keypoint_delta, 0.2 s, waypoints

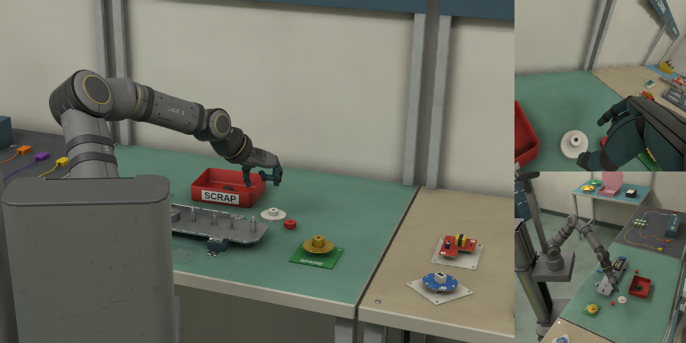R 13 717 1701, -1 91 42, 100 -2 5, 30, tips 13 10 104, 13 69 106, 6 36 62. Base. Camera 1664, 0 38 93, 100 0 0

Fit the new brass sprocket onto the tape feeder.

R542498446501505487492505491t500500500i500500500m500500500 B500500500
